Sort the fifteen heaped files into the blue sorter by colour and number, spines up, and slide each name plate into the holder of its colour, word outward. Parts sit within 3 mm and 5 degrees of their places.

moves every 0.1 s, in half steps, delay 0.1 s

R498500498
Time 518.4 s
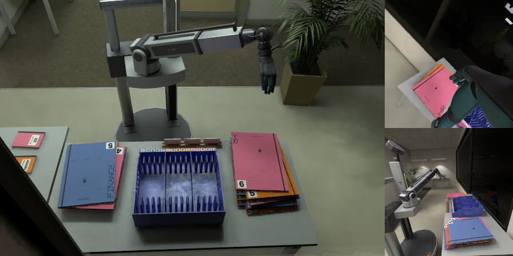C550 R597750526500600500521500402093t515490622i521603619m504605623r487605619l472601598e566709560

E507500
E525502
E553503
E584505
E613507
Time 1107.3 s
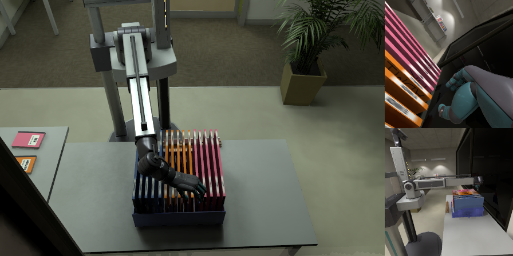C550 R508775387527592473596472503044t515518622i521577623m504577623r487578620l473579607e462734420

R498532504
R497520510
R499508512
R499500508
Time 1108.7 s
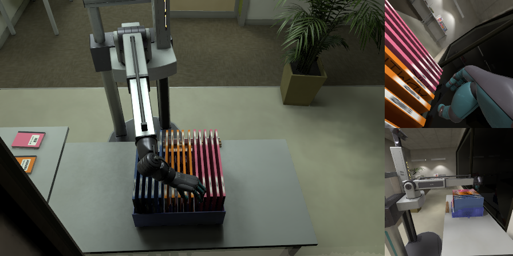C550 R507772388527592473596473503044t515518623i521577623m504577623r487578620l473579607e462731421

R500488500t500500499
hold
hold
hold
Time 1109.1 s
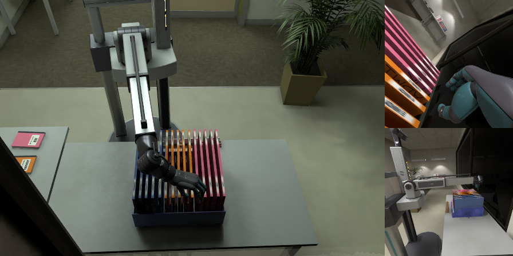C550 R507771388527592473596473503044t515518622i521577623m504577623r487578620l473579607e462730421

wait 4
Rt500497501i500504500m500502500r500499499
Rt500489502i501513500m501509502r500488497l500495501
Rt500479502i502521498m501519502r501469485l504476497
Rt500478500i503522496m502524500r503459469l508460482
Rt500482498m502520498r504469466l508463469
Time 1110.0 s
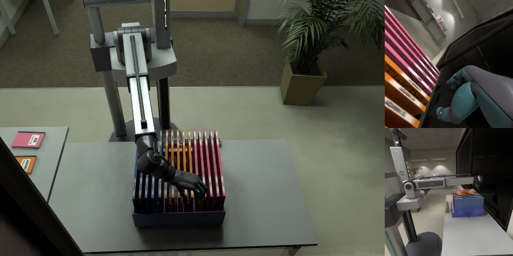C550 R507771388527592473596473503072t515504624i522593622m505590625r487557612l474565607e462730421

Rt500490498r503484477l506477470
Rl503493483
Rm500501500r500499497l502497493
R494500501502502500500t500502500i500498500m500497500r500498494l502498494
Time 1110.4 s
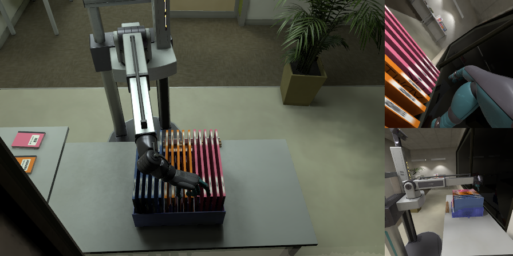C550 R507771388527592473596472503093t515490622i524603619m506605623r491533583l481534576e462730421

R464498515504512500500t500506500i500495501m500493500l501499495
R431498532506526499500t500509500i500493502m500490500r500499496
R401496547508540499500t500511500i500492503m500489500
R386498556512546499500t500511500i500490503m500489500l501500500
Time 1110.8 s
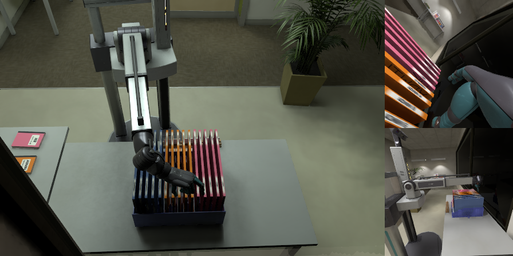C550 R498770392524593473595472489085t515497622i524598621m506597623r491531578l481532571e452730432

R380498557512548499500t500511500i500489502m500489500
R378498557512548499500t500511500m500489500
R378496557512550499500t500508500i500492500m500489500
R378496557512550499500t500506500i500492500m500489500
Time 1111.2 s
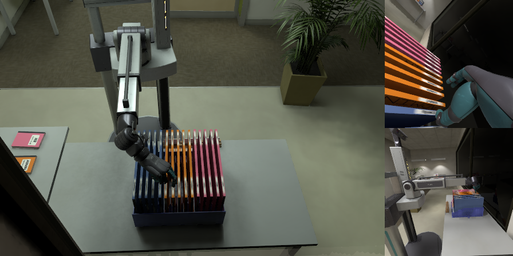C550 R473770405516595474585473455059t515510622i524586623m506584623r491532578l481532571e436728454

R378498557512550499500t500505500i500490500m500489500
R378498557514548499500t500505500i500489500m500489500
R378498555514548501500t500506500i500489500m500489500
R376498555514550501500t500507500i500489500m500495500
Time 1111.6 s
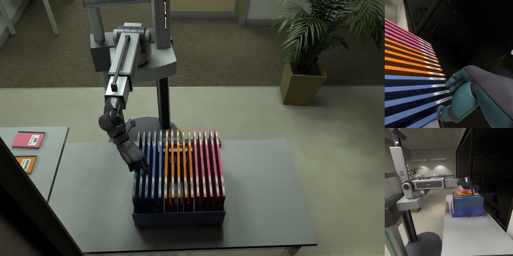C550 R448769417510597478563477426040t515517622i524574623m506570623r491532578l481532571e422726473

R378498555512550501500t500507500i500494500m500495500
R378498555512548501500t500508500i500495500
R378496555514550499500m500498500
R381496553514548499500t500505500
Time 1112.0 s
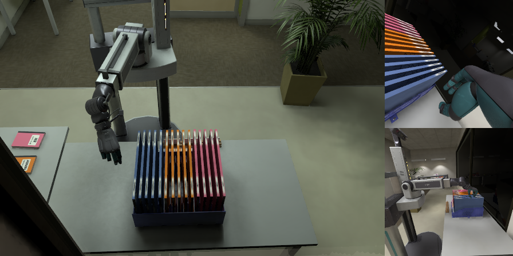C550 R425769428504599483537483409026t515524622i524566623m506564623r491532578l481532571e413725485

R397498545512542501500i500499500
R416500535510532501500t500506498i499497499m500497499r500499499l501500499
R452500518506518501500t500502500i500499500m500500501r500499500l501500500
R482500504502508502500t499502500m500501500
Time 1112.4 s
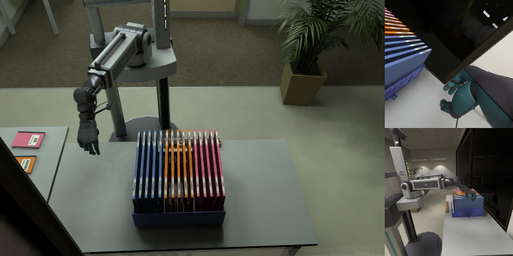C550 R402768440502600491507491401017t516531622i523562623m506562622r491531578l482532570e402723495

hold
Ri500501500
hold
R500500498
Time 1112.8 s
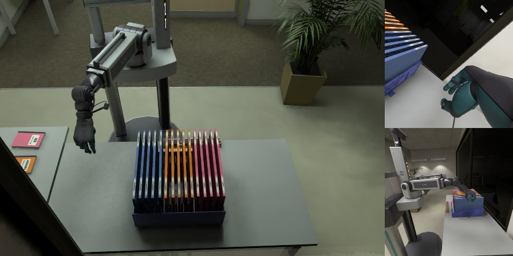C550 R401768440501600491505491401017t515531622i524564623m506564623r491531578l482532571e403722495

R502500498
Rm500499500
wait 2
B500501500
B499505500
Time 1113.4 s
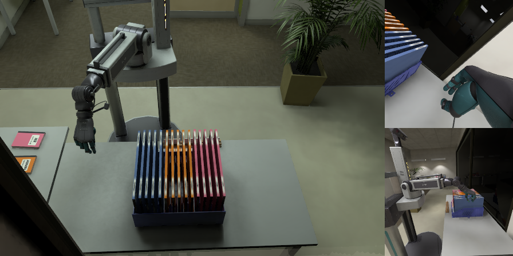C550 R402768440501600491505491401017t515531622i524564623m506563623r491531578l482532571e403722495

B496511500
R504500498 B494518500
B492524500
B491529500
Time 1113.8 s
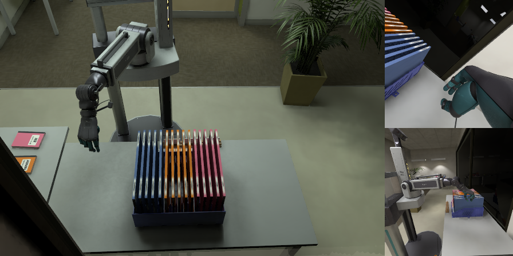C550 R408768443501600491505491401017t515531622i524564623m506563623r491531578l482532571e409722499

B489534500
B487539500
B486544500
B485548500
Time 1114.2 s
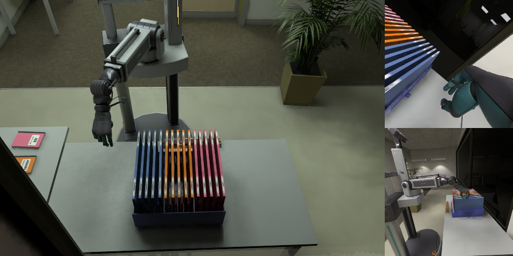C550 R422768452501600491505491401017t515531622i524564623m506563623r491531578l482532571e424722507

B483552500
B482555500
B481557499
B481558499
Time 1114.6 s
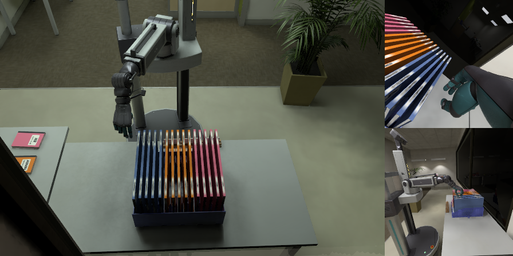C550 R443768464501600491505491401017t515531622i524564623m506563623r491531578l482532571e444722520

B481559500
B481560500
B481560500
B481559500
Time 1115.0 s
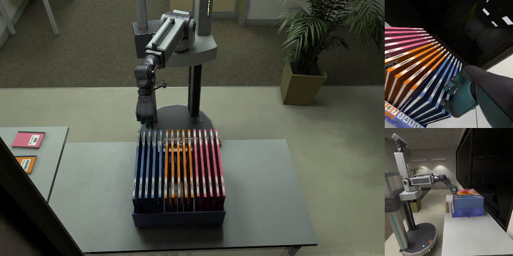C550 R465768478501600491505491401017t515531622i524564623m506563623r491531578l482532571e467722533

B481557500
B482554500
B483552500
B484548500
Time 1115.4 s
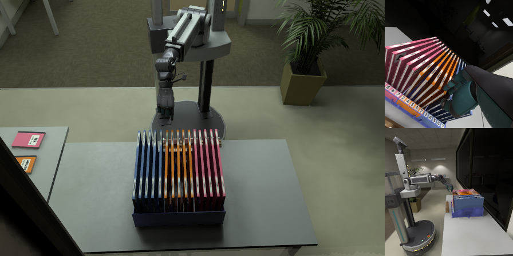C550 R486768490501600491505491401017t515531622i524564623m506563623r491531578l482532571e488722546

B486544500
B487540500
B489535500
B490529499
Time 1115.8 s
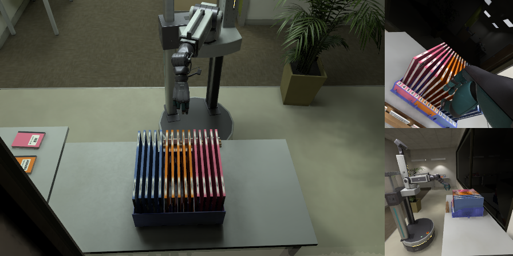C550 R502768500501600491505491401017t515531622i524564623m506563623r491531578l482532571e503722555

B492524499
B494518500
B496512500
hold
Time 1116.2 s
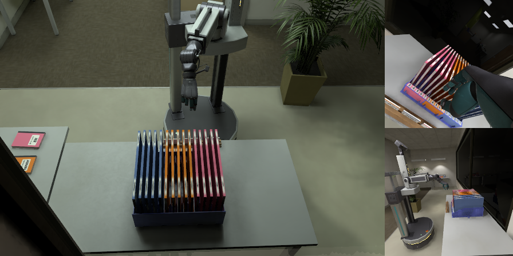C550 R509768504501600491505491401017t515531622i524564623m506563623r491531578l482532571e510723559

hold
hold
hold
hold
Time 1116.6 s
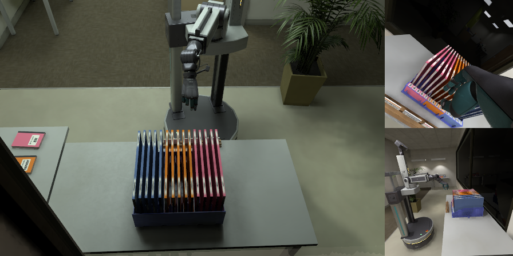C550 R509768504501600491505491401017t515531622i524564623m506563623r491531578l482532571e510722560

hold
hold
hold
R500534496
R500570496
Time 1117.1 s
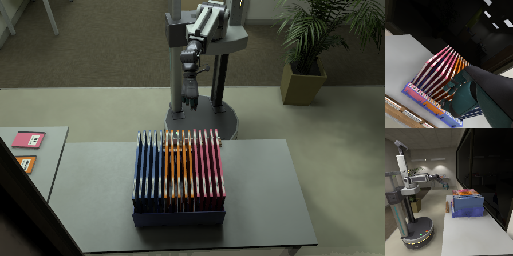C550 R509771504501600491505491401017t515531622i524564623m506563623r491531578l482532571e510724559

R502602498
R502616502
R504624504
R504626504
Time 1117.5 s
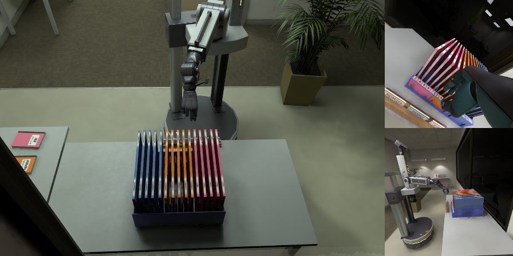C550 R509794504501600491505491401017t515531622i524564623m506563623r491531578l482532571e510743560

R502624502
R502618502
R502602502
R502580500
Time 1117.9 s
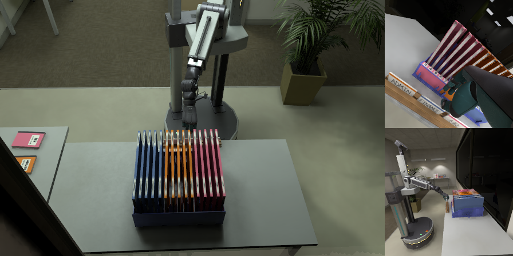C550 R509818505501600491505491401017t515531622i524564623m506563623r491531578l482532571e510763559

R500544500
R500514500
hold
R500500498
hold
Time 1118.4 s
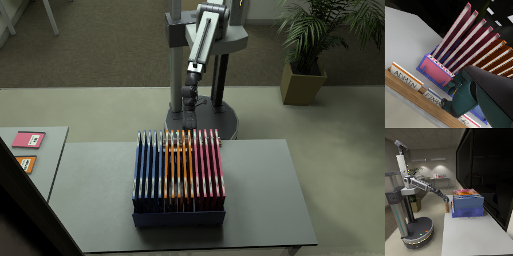C550 R509824505501600491505491401017t515531622i524564623m506563623r491531578l482532571e510767559

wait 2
R500516496t500504500i500495499m500497500
R498532496t500505500i500494499m500496500
R498540496t500505500m500496500
R498534496t500505500m500495500
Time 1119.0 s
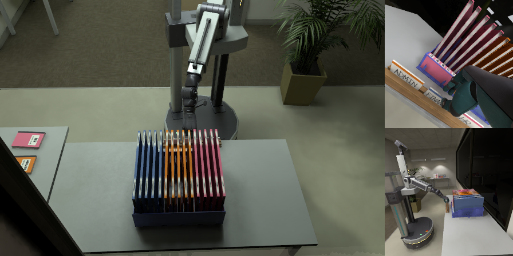C550 R509828505501600491505491401010t515535622i524559622m506560623r491531578l482532571e510772558

R498522496t500504500i500496499m500496500
Rt500504500i500496499m500495500
Rt500505500i500495499m500495500
Rt500500499i499500500m500497500
